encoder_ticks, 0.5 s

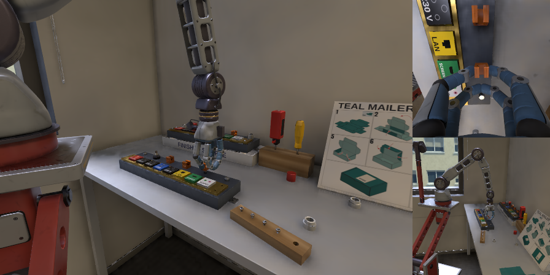R joints 76 46 121 0 12 -16, 334 -446 70, 0 -1 -100, 49 -87 1, 16, tips 19 -15 145, 18 17 146, -18 4 142, -18 -5 142. Torso joints 513. Camera -221 -188 324, 88 -39 -25, -41 -91 -1
2914,2572,3424,2049,2190,1871,16,19,-15,145,18,17,146,-18,4,142,-18,-5,142,513

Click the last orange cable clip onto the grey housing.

2914,2589,3418,2051,2182,1863,2,19,25,118,18,-37,100,-18,-37,104,-18,37,105,513
